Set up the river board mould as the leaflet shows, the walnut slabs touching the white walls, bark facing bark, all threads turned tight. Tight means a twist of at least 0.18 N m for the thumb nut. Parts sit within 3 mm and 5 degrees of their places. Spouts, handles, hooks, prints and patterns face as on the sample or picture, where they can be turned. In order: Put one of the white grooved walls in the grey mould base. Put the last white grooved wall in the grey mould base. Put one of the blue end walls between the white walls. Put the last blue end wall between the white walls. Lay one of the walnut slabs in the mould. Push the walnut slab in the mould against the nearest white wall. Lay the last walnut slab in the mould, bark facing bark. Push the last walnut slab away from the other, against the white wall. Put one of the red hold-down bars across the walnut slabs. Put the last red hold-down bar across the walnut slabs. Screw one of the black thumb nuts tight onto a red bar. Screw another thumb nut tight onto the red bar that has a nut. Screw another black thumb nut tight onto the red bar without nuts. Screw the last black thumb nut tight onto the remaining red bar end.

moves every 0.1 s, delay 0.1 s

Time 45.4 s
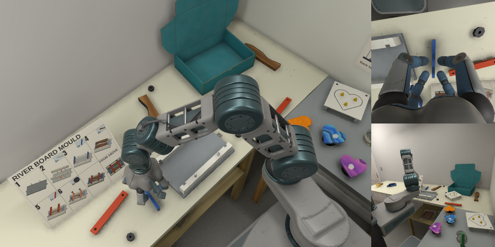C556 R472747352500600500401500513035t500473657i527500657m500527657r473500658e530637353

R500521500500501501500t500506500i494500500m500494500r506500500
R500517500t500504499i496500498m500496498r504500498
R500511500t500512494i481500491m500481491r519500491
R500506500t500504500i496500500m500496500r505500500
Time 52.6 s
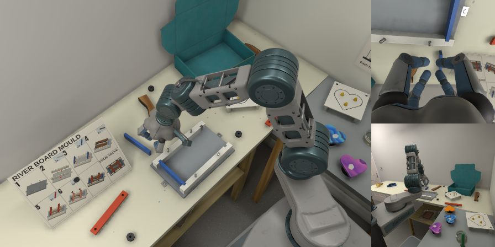C556 R478737394476596516403477491027t500475656i522500655m500521655r479500655e546633367

R463508509491498488500
R469514506492498489500
R481516503495498493500
R492514501498499497500
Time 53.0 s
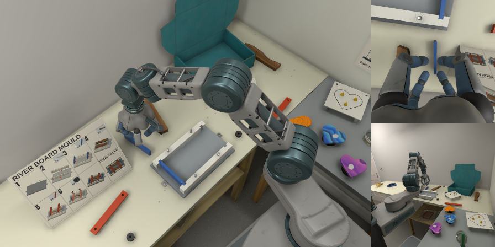C556 R461741400497600502401497488036t500473657i527500658m500527657r473500657e524647373

R499507500
hold
R500500500
hold
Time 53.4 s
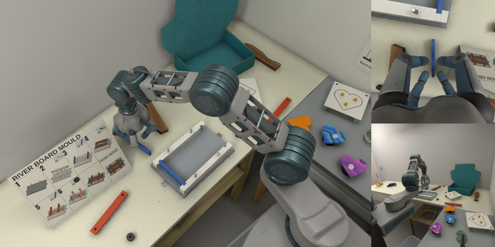C556 R459744400500600500401500487036t500473657i527500658m500527657r473500657e520651374

R500501500
R499508500
R499515501
R500520501
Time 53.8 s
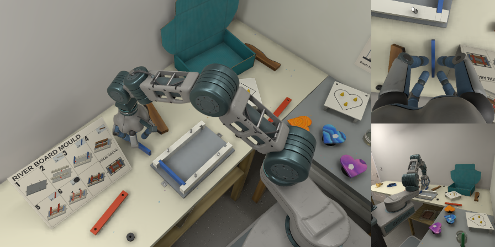C556 R459746400500600500401500487036t500473657i527500658m500527657r473500657e520652374

R500521501t500505500i493500500m500494500r506500500
R500518500t500511500i489500500m500488500r511500500
R499512500t500504500i497500499m500497500r503500500
R500505500t500508496i486500493m500487494r513500494
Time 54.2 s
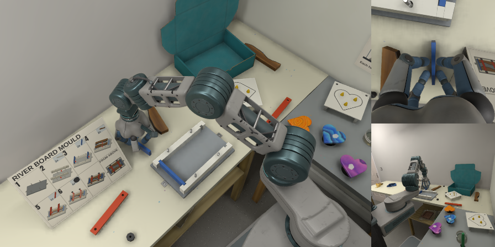C556 R459753400500600500401500487030t500475657i524500658m500525657r475500657e517655375

Rt500518490i471500483m500472484r528500484
Rt500527483i459500471m500460471r540500471
Rt500526483i461500470m500462470r539500470
Rt500525484m500463471
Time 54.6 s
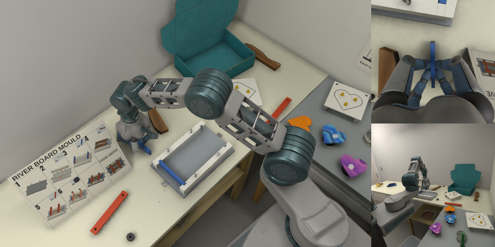C556 R459756400500600500401500487013t500483655i515500655m500516655r484500655e517656375

R500498500
R501490500
R502479500m500463471
R509467500501501501500
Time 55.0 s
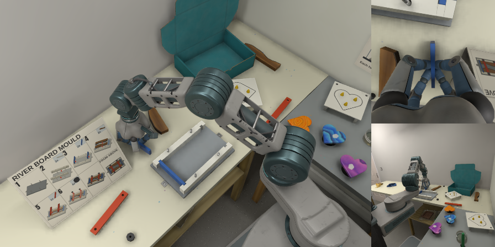C556 R459754400500600500401500487012t500484655i515500655m500515655r484500655e518655375

R519460501
R532463501500502500500
R542472501500503500500
R549483502500503500500e545476499
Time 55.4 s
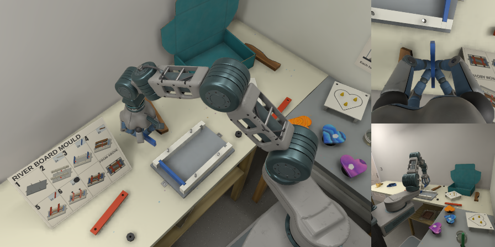C556 R467739401499600501401499489012t500484655i515500655m500515655r484500655e527644373

R553490502500503500500
R554496502500503500500
R553499501500503500500
R553501502500503500500
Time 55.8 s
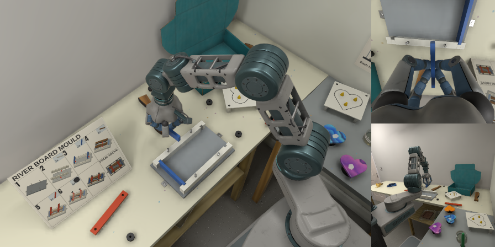C556 R485734403498600502400498493012t500484655i515500655m500515655r484500655e547634373

R553502503500502500500
R553504502500502500500
R552507501500503500500
R545512501
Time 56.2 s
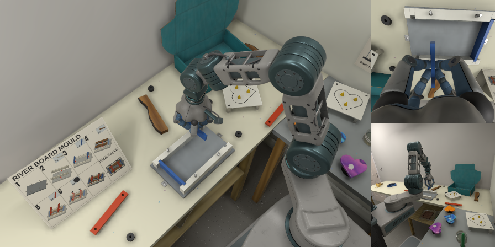C556 R511735404497600503400497497012t500484655i515500655m500515655r484500655e564629372

R535517501500501500500
R520517501500501500500
R508513501
R501507500
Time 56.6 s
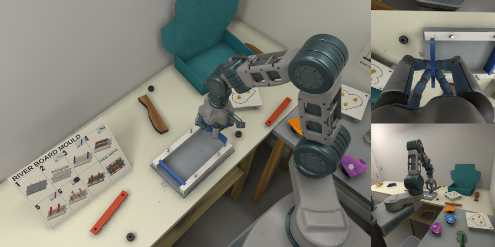C556 R526741405496600503400496499012t500484655i515500655m500515655r484500655e572628372

hold
hold
hold
hold
R499501500500501500500
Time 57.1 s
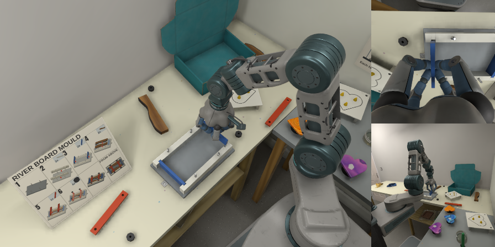C556 R526743405496600503400496500012t500484655i515500655m500515655r484500655e571628373

R499502500500502500500
R499503500
R500505500
R501505499
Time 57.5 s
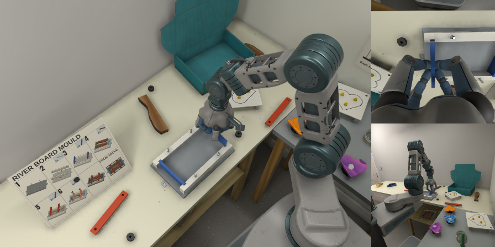C556 R526744405496600503400496501012t500484655i515500655m500515655r484500655e570628373

R502504499
R501504499499500499500
R500505500498500498500
R499506501498500498500
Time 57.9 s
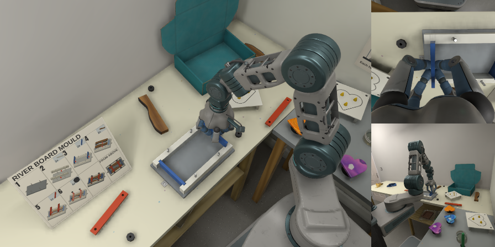C556 R527746405497600503400497501012t500484655i515500655m500515655r484500655e569629374

R499505501498500499500
R499505501
R500505501
R500505500
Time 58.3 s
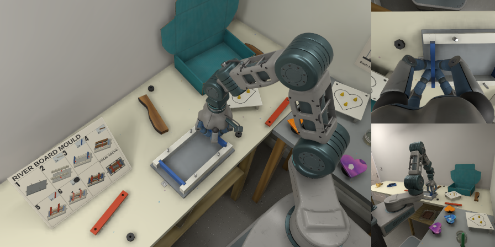C556 R526749405499600500400499501012t500484655i515500655m500515655r484500655e566630376

R500505500
R500505500t500524485i461499469r538499470
R500505500500500499500
R500505500
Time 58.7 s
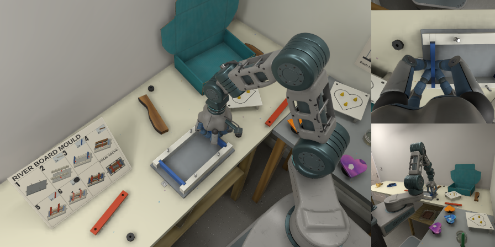C556 R526751405499600500400499501012t500484655i515500655m500515655r484500655e565631377

R500505500
R500505500
R500505500
R500503500
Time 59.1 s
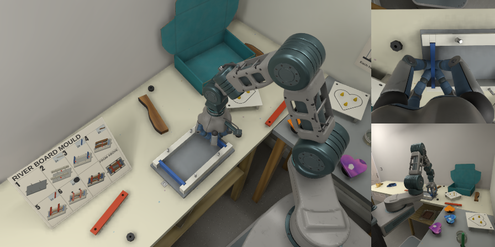C556 R526753405500600500400500501012t500484655i514500655m500515655r484500655e563632378

R500500500
hold
hold
hold
hold
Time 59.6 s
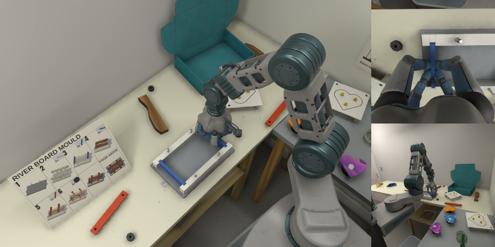C556 R526753405500600500400500501012t500484655i514500655m500515655r484500655e563632378

hold
Rt500523487i463499471m499464473r537499472
Rt500511494i480499488m500481489r519499489
Rt500499500i501500500m500501500r499500500
Rt500498500i502500500m500502500r498500500
Rt500496500i504500500m500504500r496500500
Rt500492500i509500500m500509500r492500500
R500499500t500489501i512500501m500511501r489500501
R501491501t500491502i511500502m500511502r490500502
R502482503501500501500t500492502i510500502m500510502r490500502
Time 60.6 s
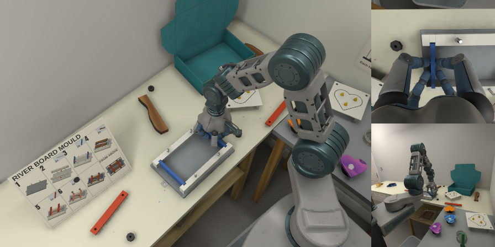C556 R526753405500600500400500501026t500477655i522500656m500522656r478500656e563632378

R508477509506501502500t500487501i514500501m500514501r486500501
R514476516512501502500
R519479521515501503500m500508500
R521482524516500504500
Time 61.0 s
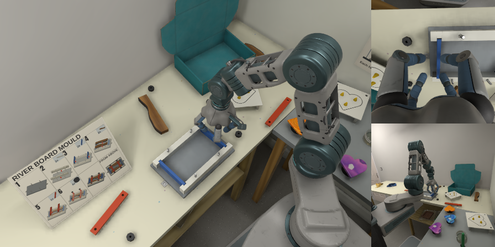C556 R528745408498600506400498502054t500463657i536500658m500536658r464500658e571628373

R522484526516500504500
R522485526517501503500
R522487527517501503500
R523487527517501503500e521499493
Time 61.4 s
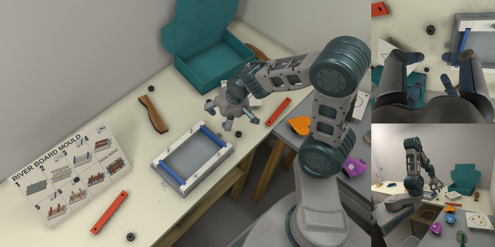C556 R538737421491594532401490501064t500459657i541500657m500541658r459500657e582625367

R523487527517501504500e522500495
R523487526517501504500e520501496
R522487526516501504500e517502497
R521487526516501504500e514503498
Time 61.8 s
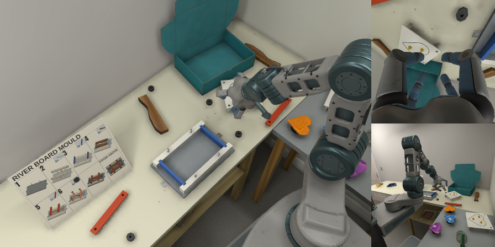C556 R547731434486583554401484499064t500459657i541500657m500541658r459500657e591625365

R520489524515500504500e511504500
R517490521513500503500e510505500
R512493514509500502500e507506500
R508496508506500501500
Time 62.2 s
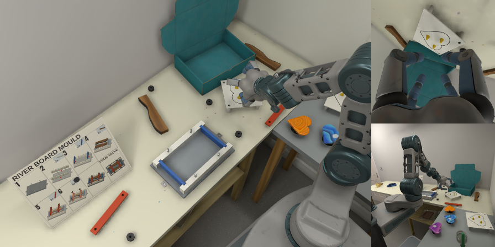C556 R555726445482569570402478496064t500459657i541500657m500541658r459500657e597626365

R503498504503500501500
hold
hold
hold
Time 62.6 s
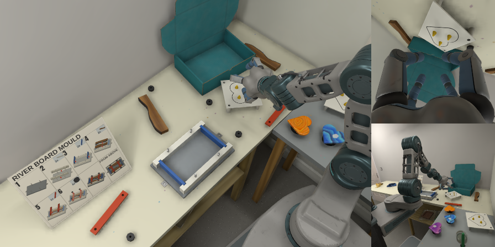C556 R557724447481565574403477495064t500459657i541500657m500541658r459500657e598627365

B501500500
B510500502
B525500505
B539500509
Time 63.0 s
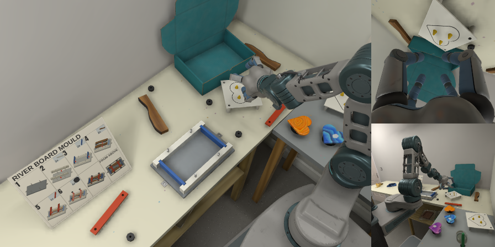C556 R556724449481564574403477495064t500459657i541500657m500541658r459500657e597627366

B545501513
B544501513
B535501509
B519501504
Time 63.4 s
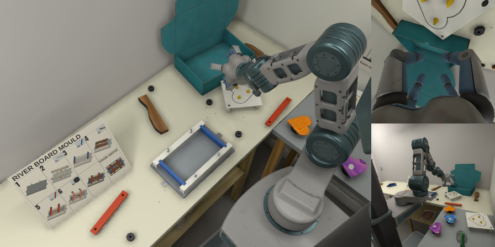C556 R539724463479565573403477492064t500459657i541500657m500541658r459500657e584627380

hold
hold
hold
hold
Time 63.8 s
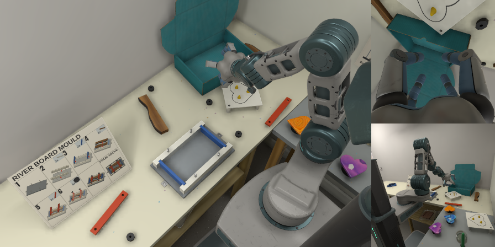C556 R537724465478565573403477491064t500459657i541500657m500541658r459500657e580627384

hold
hold
hold
hold
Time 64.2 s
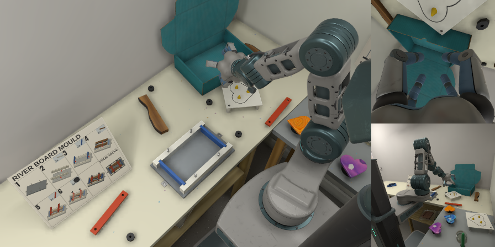C556 R537724465478565573403477491064t500459657i541500657m500541658r459500657e580627384

R501500501 B500500500
R508499506498500499500
R517499512494500498500
R528497519490501496500
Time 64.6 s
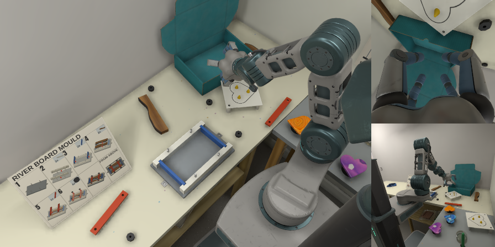C556 R538724466479565573403478492064t500459657i541500657m500541658r459500657e581627384

R534495524487501494500
R537494526486501493500
R537495527486501492500
R539496528488502491500
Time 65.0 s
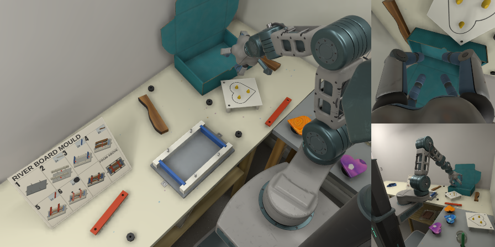C556 R554723477487580559401487497064t500459657i541500657m500541658r459500657e588627387

R540499528490502491500
R538504527490501494500
R536508525489501497500
R532511523487500499500
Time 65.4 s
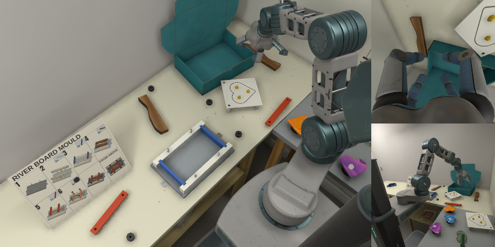C556 R570723489498589545400497500064t500459657i541500657m500541658r459500657e589630397

R527511520485500500500
R524513519483500501500
R523515518483499502500
R522517517483499503500
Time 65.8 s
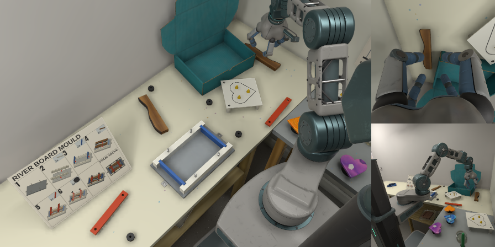C556 R580728496498597526400498500064t500459657i541500657m500541658r459500657e590639413

R521519516484500503500
R518524514485500503500
R514526511487499503500
R509522506492499502500
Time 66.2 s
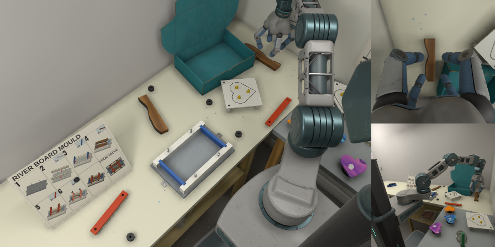C556 R589738503494600498400494500064t500459657i541500657m500541658r459500657e593657431

R504515503497500500500
R501506501
hold
hold
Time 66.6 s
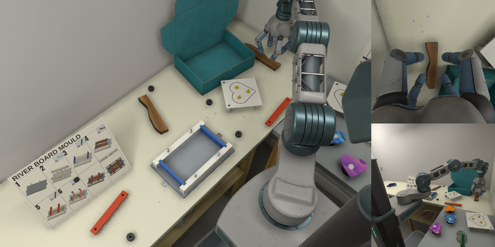C556 R591744504493600493400493500064t500459657i541500657m500541658r459500657e593669438

hold
hold
hold
R500509500
R499518500499500501500
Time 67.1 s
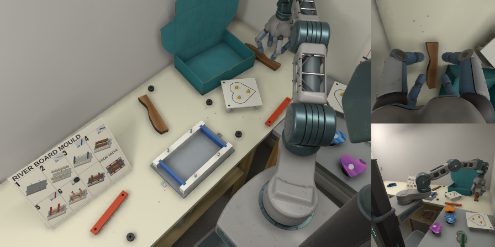C556 R591744504493600494400493500064t500459657i541500657m500541658r459500657e593668437

R498524500
R498525500t500505500i494500500m500494500r506500500
R499520500t500511500i489500500m500488500r511500500
R500514500t500502500i496500499m500496499r504500499
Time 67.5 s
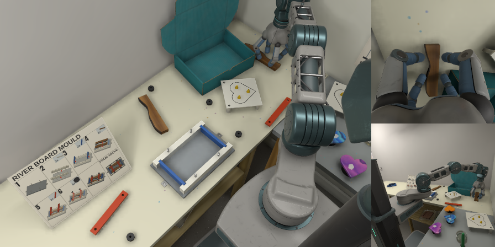C556 R590754504492599492400492500058t500461657i539500657m500539658r461500657e593673439

R499507500t500507498i487500496m500487496r513500496
Rt500502499i497500499m500497499r503500499
R500503500t500506499i492500498m500492498r507500498
hold
hold
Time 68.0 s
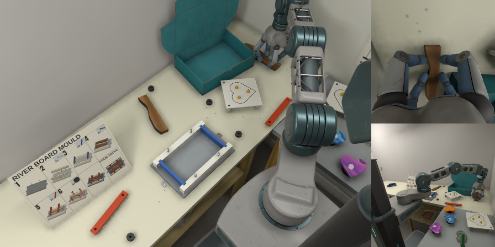C556 R590756504492599493400492500045t500468656i533500656m500532656r469500656e593674439

R500501500r505500499
R501495500
R502487500
R505479498t500503499i494500499m500494499r505500499
R506476497t500503499i494500498m500494498r505500498
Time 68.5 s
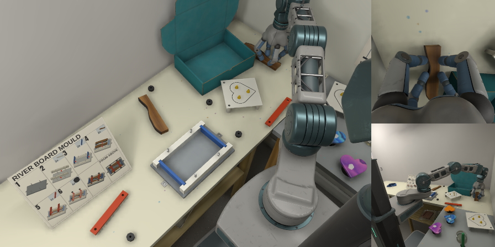C556 R590755504492599492400492500041t500469656i529500656m500529656r471500656e593673439

R506481496t500504499i493500498m500493498r506500498
R504488497t500505498i492500497m500492497r507500497
R502494499t500505498i491500497m500491497r508500497
Rt500506498i490500496m500490496r510500496
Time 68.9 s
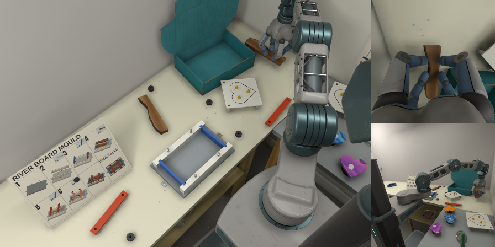C556 R593746502492599493400492500038t500471656i529500656m500528656r472500656e595668437

Rt500506498i489500496m500489496r511500496
Rt500507498i487500495m500488495
R500500499i486500494m500486494r513500495
R503505496502500498500t500508497i485500493m500485493r514500494e505493491
R506511492504500496500t500509497i484500493m500484493r515500494
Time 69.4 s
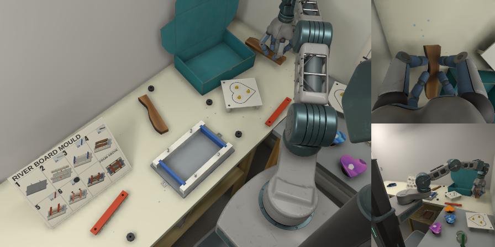C556 R593746502492599492400492500037t500471656i528500656m500528656r473500656e595668437

R510515488505500495500t500510496i483500492m500483492r516500493
R509516489505500495500i481500492m500482492r517500493
R506514493t500511496i480500491m500480491r518500492
R503511497502500498500
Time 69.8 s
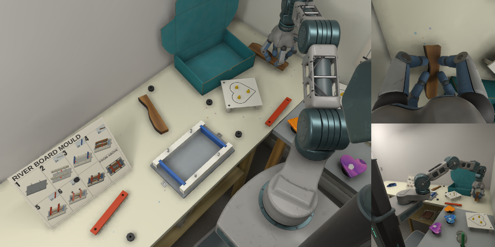C556 R596752499499600499400499500037t500472656i528500656m500528656r473500655e597662431

R500509499t500506497i487500494m500487494r511500495
R499506499500500500500t500497500i500500499m500501499r498500500
R500507499t500490502i510500501m500511501r488500502
R500510500t500489502i512500501m500513501r486500502
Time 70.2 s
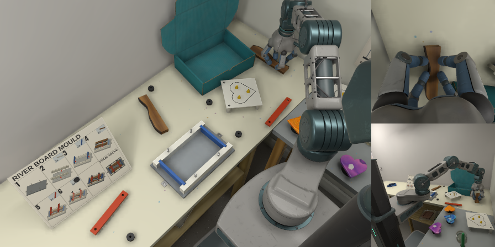C556 R597755498500600501400500500037t500471655i528500656m500528656r474500655e597662431

R499509499t500489502i514500502m500514502r486500502
Rt500503501i504500504m500505502r500500502
Rt500505500i501500503m500502501r503500501
Rt500502499i499500500m500498499r502500499
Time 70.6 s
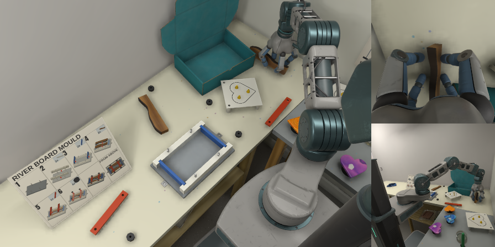C556 R597757498500600500400500500061t500460658i536500656m500540657r460500657e597663432

Rt500508497i488500496m500485496r512500496
Rt500514495i479500492m500475492r522500492
Rt500518493i473500488m500471488r527500488
Rt500512495i481500491m500479491r519500491
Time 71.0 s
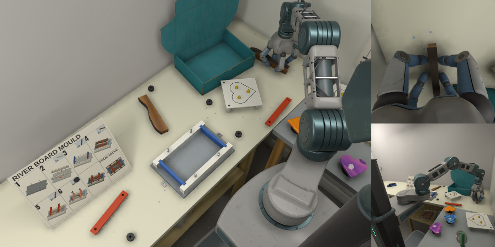C556 R597757498500600500400500500038t500471655i526500654m500529655r473500655e597663431

Rt500511496i485500493m500484493r515500493
Rt500510497i486500494
hold
hold
Rt500508497i488500495m500487495r512500495
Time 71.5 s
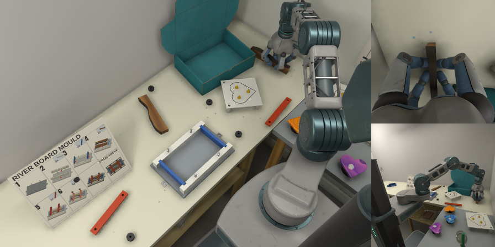C556 R597757498500600500400500500028t500476654i520500653m500523654r479500653e597663431

Rt500506498i491500496m500490496r510500496
Rt500504498i493500497m500492497r508500497
R500499500t500503499i495500498m500494498r505500498
R500493500t500501500i497500499m500497499r503500499
R500486500t500501500i499499499m500498499r502499499
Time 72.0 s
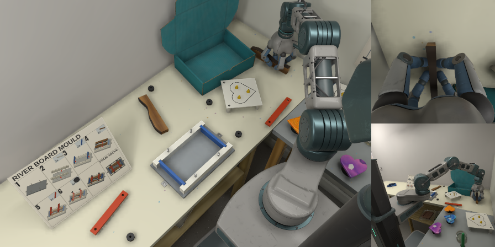C556 R597757498500600500400500500029t500475655i521500654m500524654r478500654e597663431

R500481500t500500501i500499500m500499500r500499500
R500480500t500499500i501499500m500501500r499499500
R500483500i502499501m500502501r498499501
R500489500t500498500i504499501m500503501r497499501
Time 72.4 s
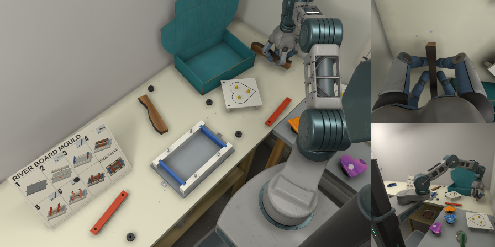C556 R597749498500600501400500500032t500474655i522500654m500525655r476500654e597660430

R500495500i502499500m500501500r499499500
Rt500502500i497500499m500495498r503500499
Rt500507497i490500496m500488495r510500496
Rt500509497i487500495m500486494r513500495
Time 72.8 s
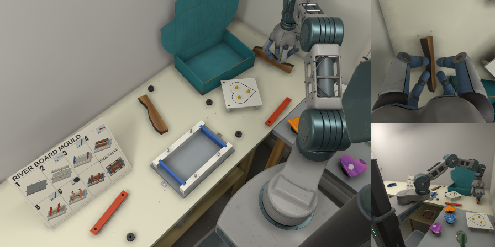C556 R597747498500600500400500500031t500474655i523500654m500524655r476500654e597659429

Rt500495503i509500504m500508504r492500504
hold
hold
hold
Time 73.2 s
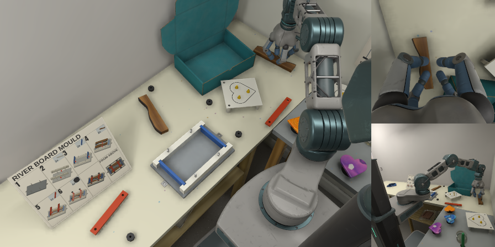C556 R597747498500600500400500500036t500472657i527500656m500527657r474500657e597659429

Rt500499500
Rr499500500
R500500501t500492500i508500500m500508500r492500500
R499500503t500481500i519500500m500519500r481500500
R497500506500499500500r482500500
